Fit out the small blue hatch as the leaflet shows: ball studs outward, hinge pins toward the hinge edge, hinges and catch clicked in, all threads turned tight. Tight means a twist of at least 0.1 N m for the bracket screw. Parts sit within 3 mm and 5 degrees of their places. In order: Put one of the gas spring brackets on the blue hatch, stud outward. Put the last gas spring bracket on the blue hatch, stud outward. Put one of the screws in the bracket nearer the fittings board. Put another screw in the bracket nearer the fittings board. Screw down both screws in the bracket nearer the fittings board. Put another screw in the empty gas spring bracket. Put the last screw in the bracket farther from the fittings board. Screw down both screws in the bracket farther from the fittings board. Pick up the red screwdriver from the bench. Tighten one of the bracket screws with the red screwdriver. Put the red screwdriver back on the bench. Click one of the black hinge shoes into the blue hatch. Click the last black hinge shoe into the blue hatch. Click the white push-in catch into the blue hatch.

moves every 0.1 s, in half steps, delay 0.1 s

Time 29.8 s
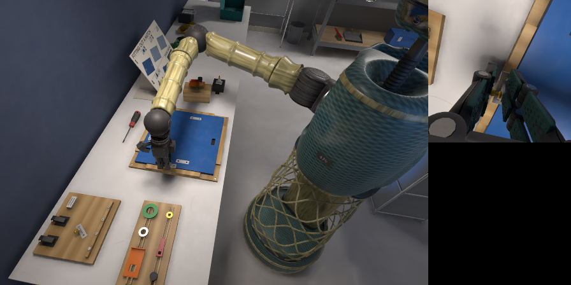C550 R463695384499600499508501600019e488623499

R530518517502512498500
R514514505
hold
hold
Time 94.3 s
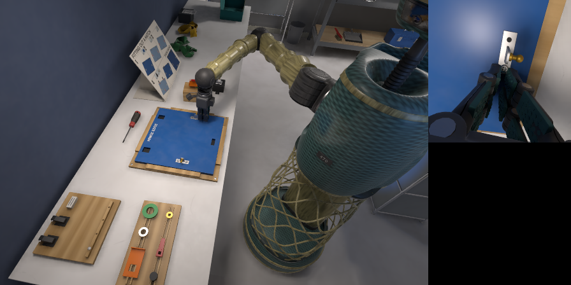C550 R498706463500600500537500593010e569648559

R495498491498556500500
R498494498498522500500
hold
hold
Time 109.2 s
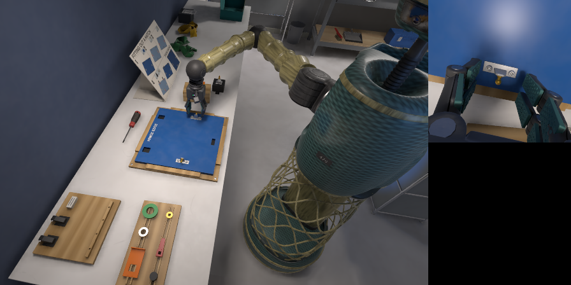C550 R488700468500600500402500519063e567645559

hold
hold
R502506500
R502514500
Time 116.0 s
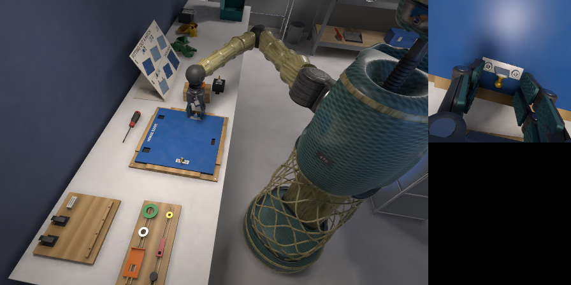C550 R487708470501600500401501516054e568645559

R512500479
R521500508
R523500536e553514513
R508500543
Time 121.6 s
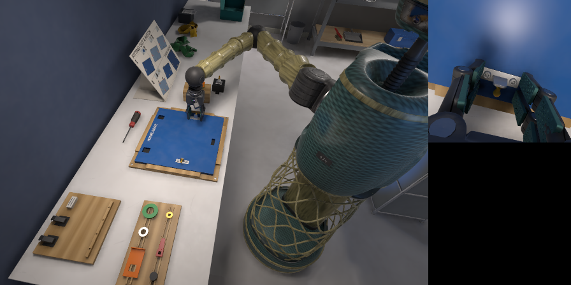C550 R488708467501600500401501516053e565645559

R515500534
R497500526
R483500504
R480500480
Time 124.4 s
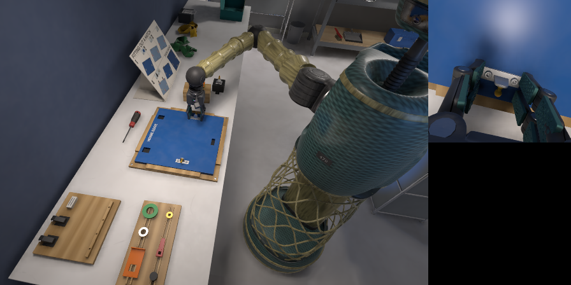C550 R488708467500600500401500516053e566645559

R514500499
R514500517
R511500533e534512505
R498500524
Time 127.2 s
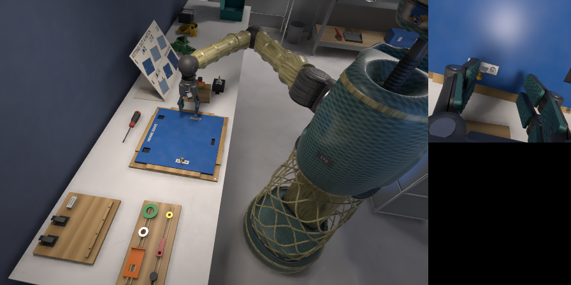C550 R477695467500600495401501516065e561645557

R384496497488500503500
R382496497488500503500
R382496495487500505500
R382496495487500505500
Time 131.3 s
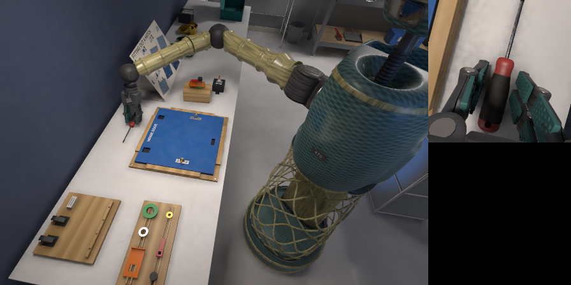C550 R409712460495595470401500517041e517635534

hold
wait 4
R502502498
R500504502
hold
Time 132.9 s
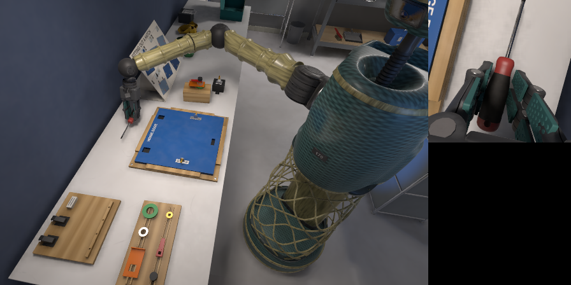C550 R409704461495595470402500517032e518635535

R553434471520512496500
R583438456531518491500
R607438438542524486500
R620440423548528481500
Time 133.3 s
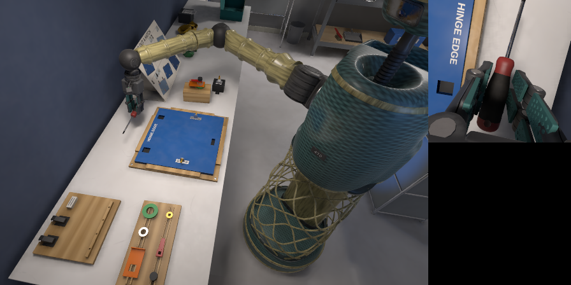C550 R419690457495598483404500526032e520634536

R617440413550530477500
R607446412547530476500
R575462435532522481500
R540480462517512488500
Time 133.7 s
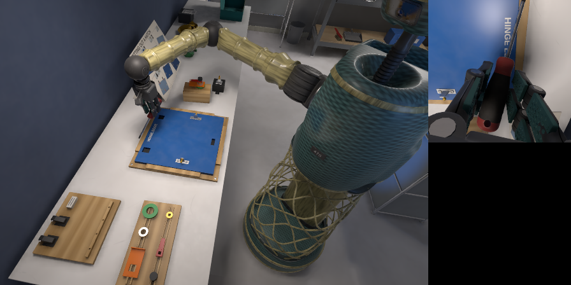C550 R443678442509598518412499547032e508627526

R522492478511508489500e489508491
R515496485509508491500e491510491
R513500489509508493500e493500491
R511498493509508493500
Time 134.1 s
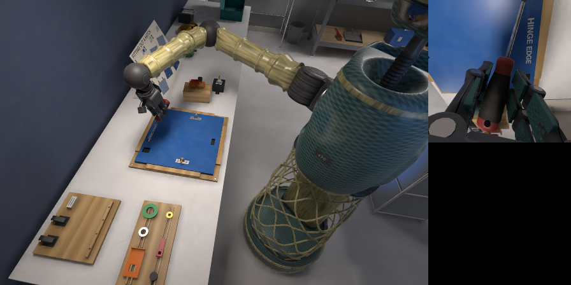C550 R451673433519594529416500554032e502625519

R511498495509506493500
R513498489509506493500e486478481
R522490476511508491500e483458472
R532480463513510489500e479442464
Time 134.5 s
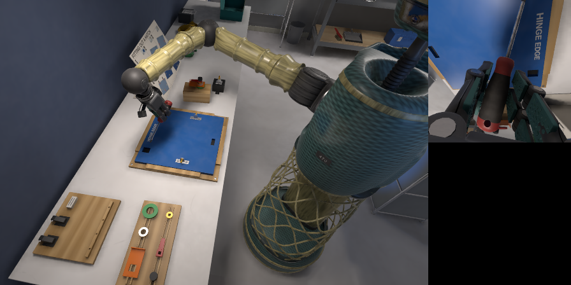C550 R454673432524591533419500558032e500623516

R539478454515512487500e478438458
R539478450517514488500e478438454
R539482452517514486500e480446454
R543480446522516480500e476438437
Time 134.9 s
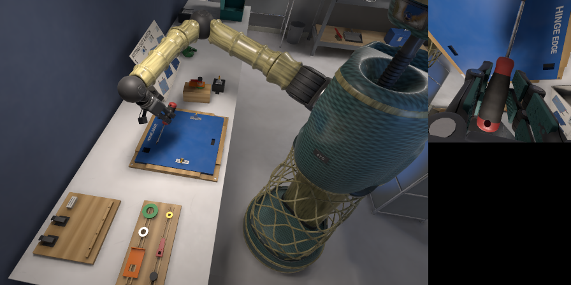C550 R460669424536584540424501565032e494609505

R551480433527522472500e471424411
R552480421532528465500e469420388
R546486420532532461500e470428376
R539492431528530461500e477440381
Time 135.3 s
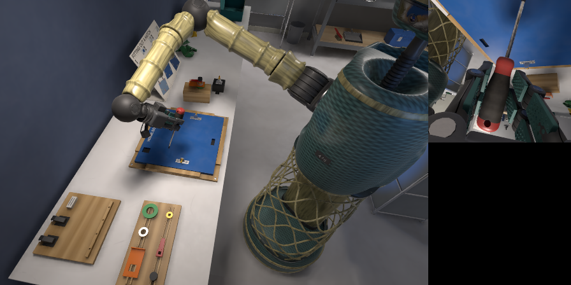C550 R471665409558566548436500577032e488592485

R527500450522526464500e484454396
R519514466515520471500e490468415
R512534477508512483500e491482429
R510540485503506492500e493490445
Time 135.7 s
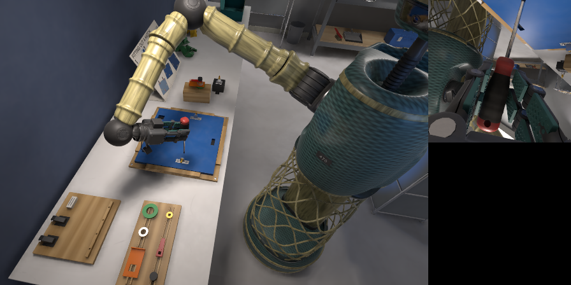C550 R478664398581539544452500588032e484581462

R505532494e496494463
R502522500e498494478
hold
hold
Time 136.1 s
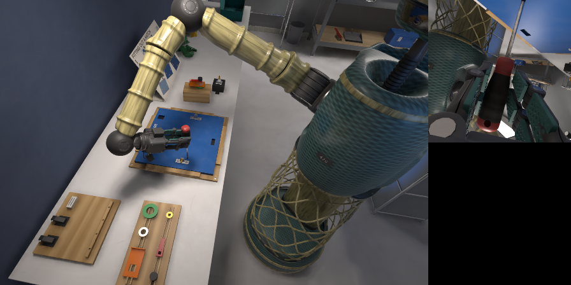C550 R479672396583536542454501589032e483579453

hold
R502498500
hold
hold
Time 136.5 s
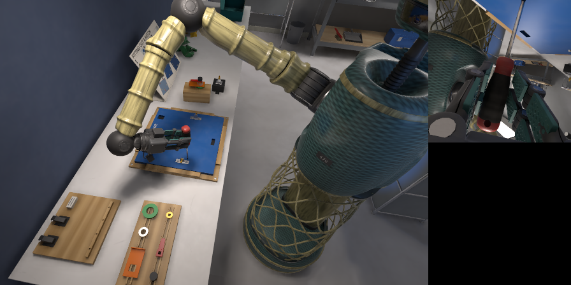C550 R479672396583536542454501589032e483579452

hold
hold
R500498500
hold
R500498500
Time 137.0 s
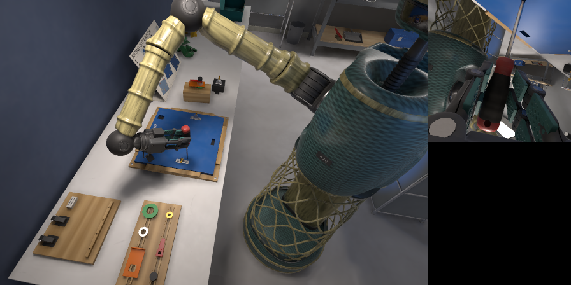C550 R479672396583536542454501589032e483579453

hold
hold
R496500496500498500500e502494484
R491502491498496502500e501490472
R493508491e501488470
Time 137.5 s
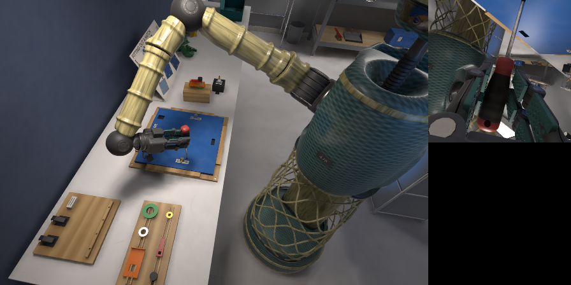C550 R478672396583536543453501589032e483578451

R500510496500498500500e501490474
R504512500e501496488
R504510502
R504510502
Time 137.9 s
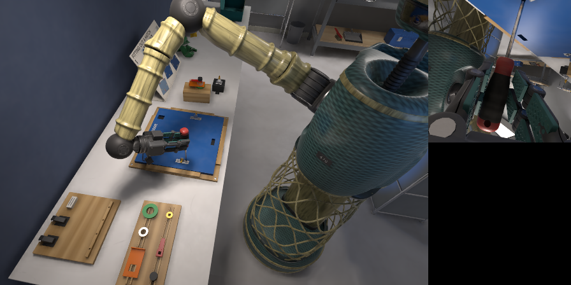C550 R477674395582537544452501588032e483577446

R504510500
R502508500
hold
R500506500500508500500
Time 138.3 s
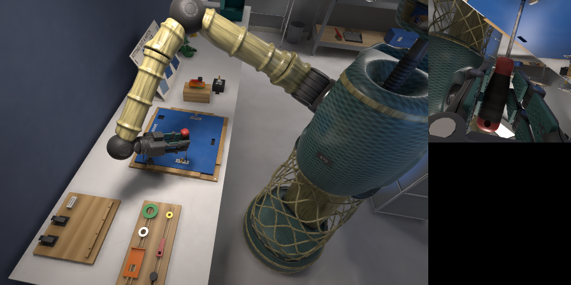C550 R478676395582537544452501588032e483577446

R500506502500518500500
R500506504500534502500
R499506506500548502500
R499506508500560502500e513510592
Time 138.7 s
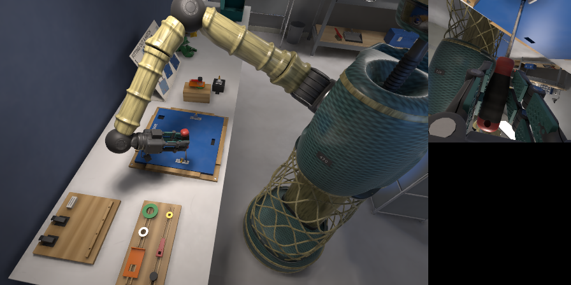C550 R478676395589536528469501595032e483578450

R499506508500564502500e520510604
R501506508500562502500e528504603
R501506506502556502500e531504595
R500506502504542502500
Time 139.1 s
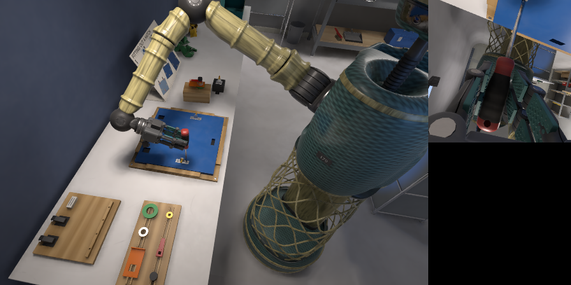C550 R478676397592536483517502598032e489580476

R500506500504528500500
R500506500502516500500
R500506502
hold
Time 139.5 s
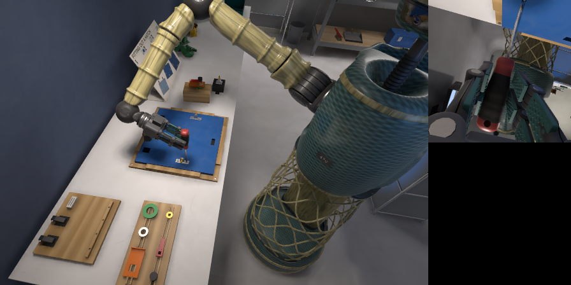C550 R478676397589536473528502596032e491580481

hold
R500500498504494502500
R500492496504486502500
R500468496502486502500
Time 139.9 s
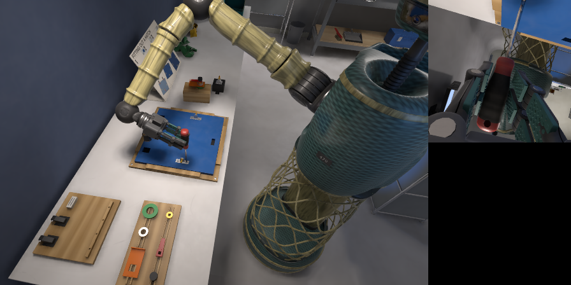C550 R477676397590536476525502597032e491580481

R498448500500488500500
R487456505500476500500e495488471
R471476507500462498500
R461494504500452496500
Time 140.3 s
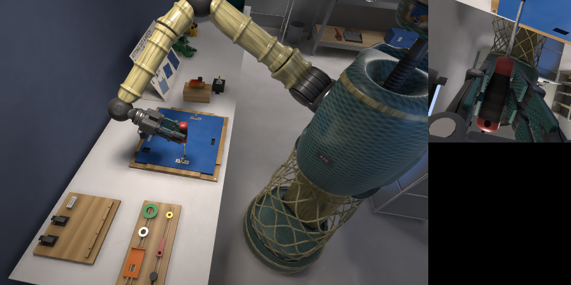C550 R475667398592537490510502599032e491576476

R463502504500450498500
R480508504500466498500
R494514503500484500500
R500520502500494500500
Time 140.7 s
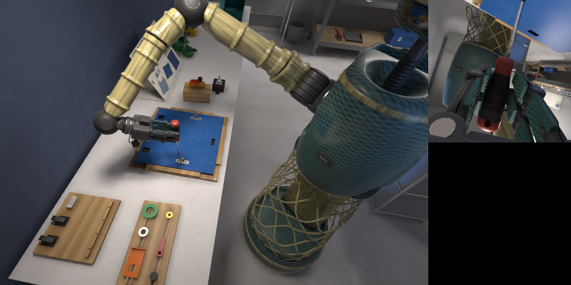C550 R469668399592536516482502598032e485577460

R498520500
R500514498
hold
hold
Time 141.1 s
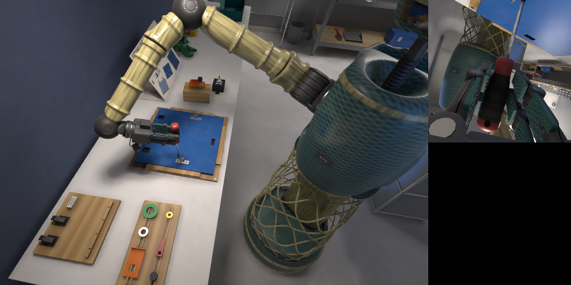C550 R468672399592536518480502598032e484579458

hold
hold
hold
hold
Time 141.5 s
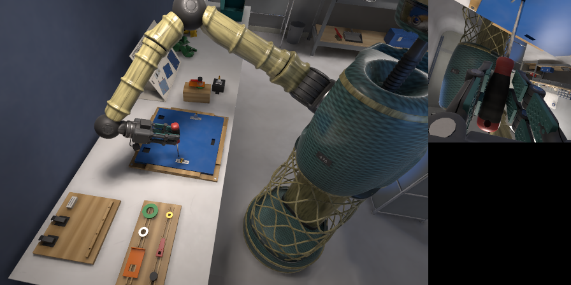C550 R468672399592536518480502598032e484579458

R501502492500504502500
R499508486500508502500
R499512490500508502500
R500512496
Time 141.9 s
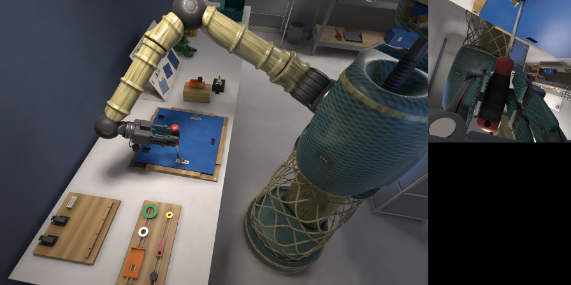C550 R468673398592537515484502599032e484580458

R500510500
R502510498e496510502
R502510498
R502508500
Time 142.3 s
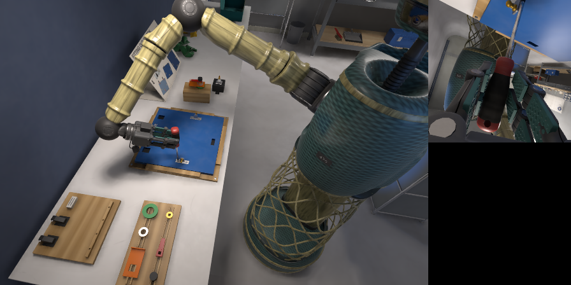C550 R468675398592537514485501599032e483581458

R500506500500508500500
R502506502500518500500
R502506504500534500500
R501506506500548502500
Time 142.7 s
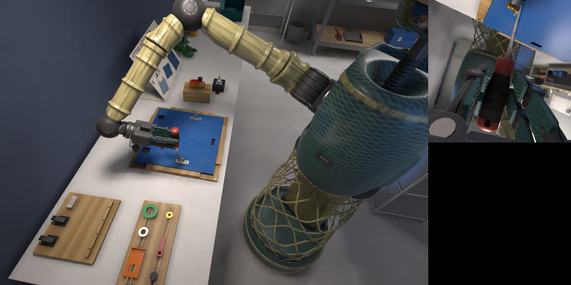C550 R468676398593537505494501600032e483582460

R501506508500560502500e530506603
R501504508502564502500e541508619
R501504506502562500500
R502504504502556500500
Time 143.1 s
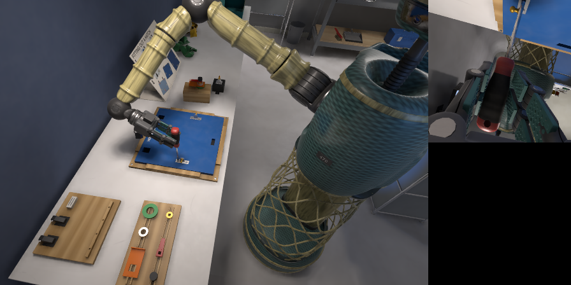C550 R468676399586537466536502593032e489583481

R502504502502542500500
R502504502502528500500
R500504500502516500500
R500504500
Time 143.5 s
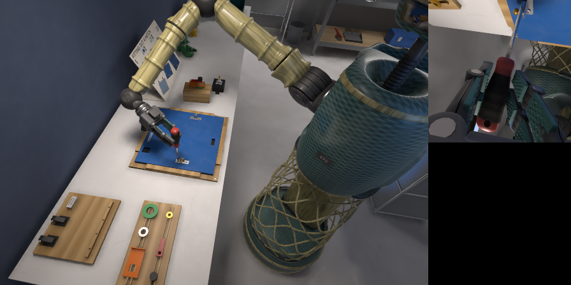C550 R469676400575536444559502581032e498584497

hold
hold
R500502500502494500500
R500494498502486500500
R500478496502486500500
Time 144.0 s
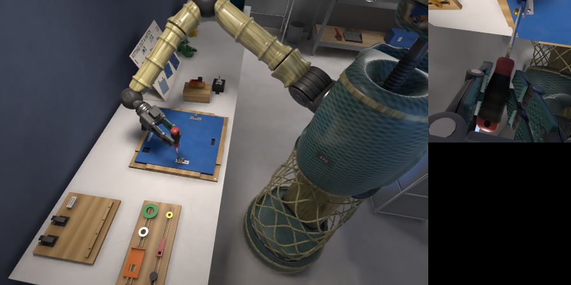C550 R469676400576536445558502581032e497584497

R502458498
R505446511500494502500
R508446525500490500500e519482514
R508464545500480500500e511492511
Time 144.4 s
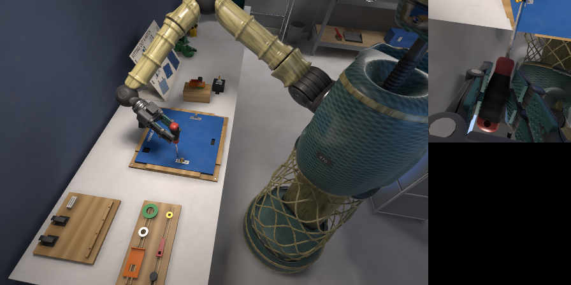C550 R469668401579537451552502585032e498580495

R510484565500470498500e503500506
R513496578500462498500e498504502
R516500586500458500500e498506502
R515500590500456500500e501504506
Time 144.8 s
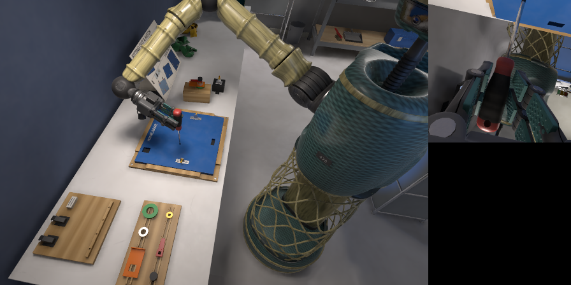C550 R471663416588537471530502595032e500579498

R517500590500456498500e503506508
R517500590500458498500e505500507
R515500590500458500500e506468480
R517500590502456500500e505434450
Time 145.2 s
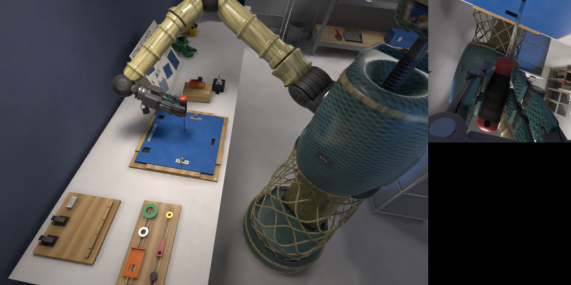C550 R474664433593537495504502600032e501580500

R520498586502456500500e507420430
R520498584502456500500e509420425
R520496582502458500500e512426423
R517496570502462500500e510440435
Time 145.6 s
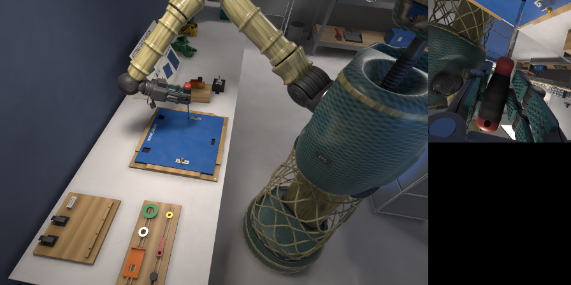C550 R477664454590537524474502596032e504564488

R513502555500470500500e505460446
R506522537500480500500e491480447
R500542522500490500500e479496444
R497542510e479504452
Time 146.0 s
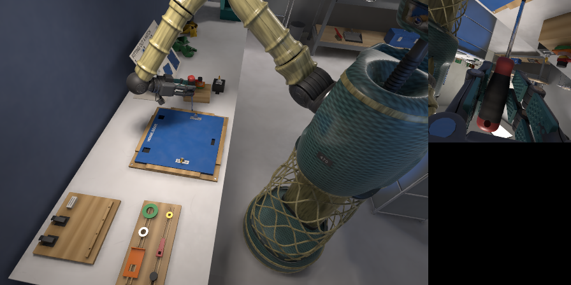C550 R480666466583536543453502588032e503555472

R500526502500498500500e485502464
R504508498e492500481
hold
hold
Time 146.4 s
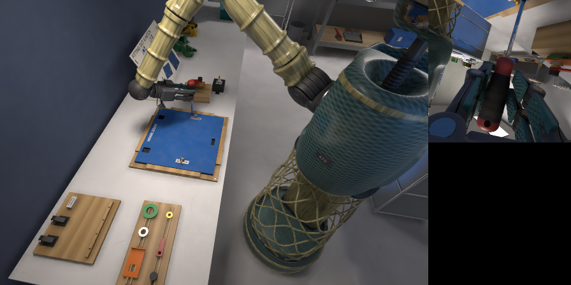C550 R480672467582536544452502588032e501555467

hold
hold
hold
hold
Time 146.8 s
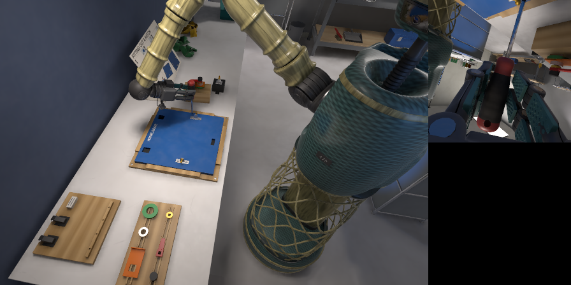C550 R480672467582536544452502588032e501555467

hold
hold
R502500498
hold
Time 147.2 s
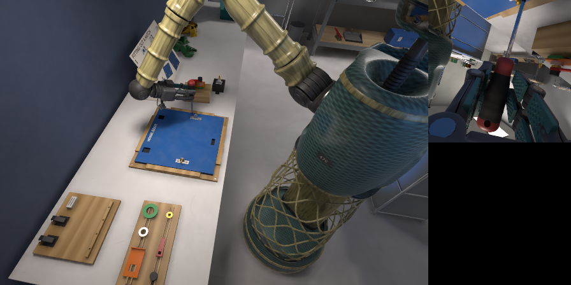C550 R480671467582536544452502588032e501555467

hold
hold
R501502494e498496484
R501506488500498502500e497492468
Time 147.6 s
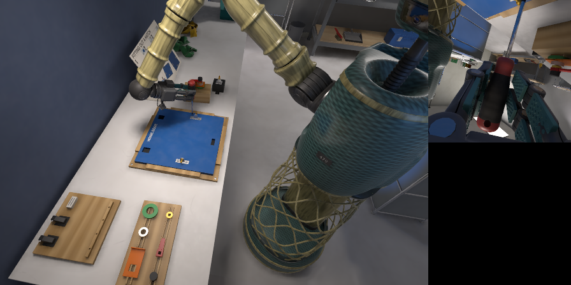C550 R480672467582536544452502588032e501555466

R501508490e496494463
R502510496e493498469
R502510500e492502481
R502512500
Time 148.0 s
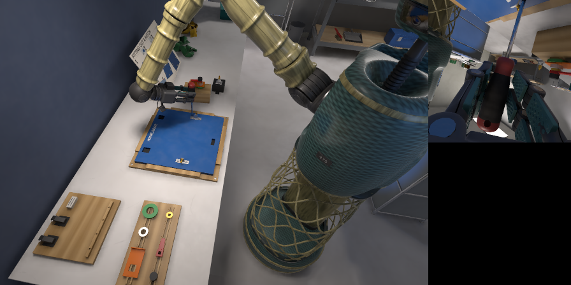C550 R480673465581537545451502587032e500554460

R500510500
R502508498500502500500
R502506500500508502500
R500506502500518502500
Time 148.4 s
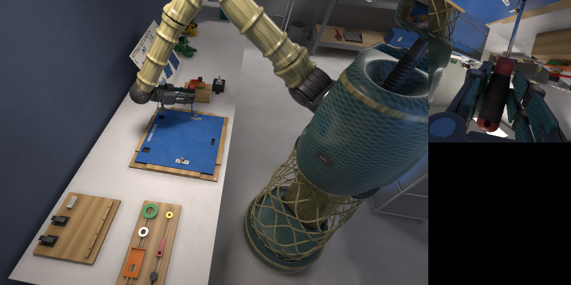C550 R480675465582537544452501588032e499555459

R500506504498534500500
R499504506498548500500e501518550
R499504506500558502500
R501504506500562502500
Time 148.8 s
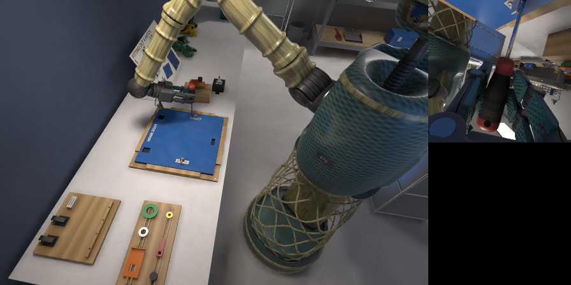C550 R480675466590537524474502597032e499558465

R502504504502560502500e516510560
R502504504502556500500
R502504504502542502500
R502504502502528502500
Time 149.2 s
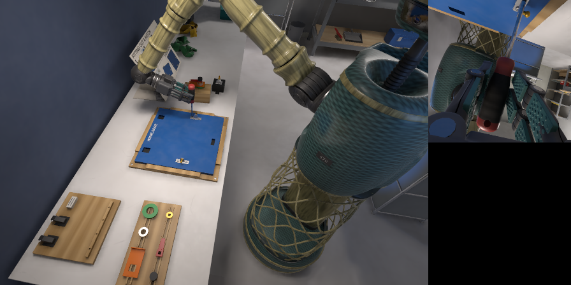C550 R480675467592537484517502599032e501560477

hold
R502504500
R502504500500504500500
hold
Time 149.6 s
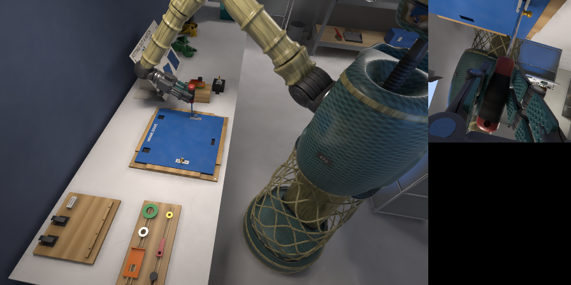C550 R480675468589537474527502596032e503559480

hold
R500500496502494500500
R500494496502486500500
R502474496502488500500
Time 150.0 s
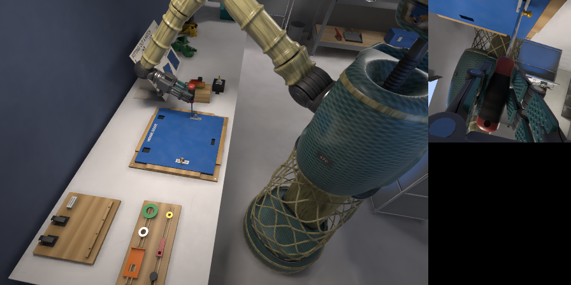C550 R480675468590537475526502597032e503560480

R504456498500492502500
R514456497500486500500
R523468494500476498500
R531484489500460498500e499470432
